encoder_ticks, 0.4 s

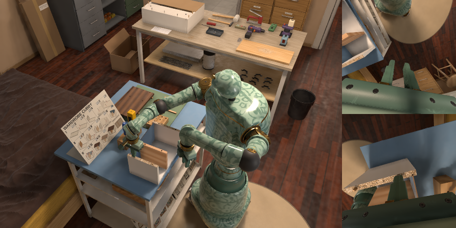R joints 80 14 -57 63 108 -132 -127, 607 -132 198, 3 0 -100, 57 -82 2, 0. L joints 138 36 -112 110 -92 100 -146, 429 154 354, 3 1 -100, 2 100 1, 22. Torso joints 305. Base. Camera 899 946 1562, -32 -65 -69, -90 44 0
2963,2207,1403,2767,3276,543,606,0,3619,2461,774,3305,1002,3183,392,22,305,0,0,2048

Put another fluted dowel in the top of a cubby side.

2942,2200,1405,2751,3246,567,580,0,3618,2457,773,3296,1003,3186,385,22,304,0,0,2048
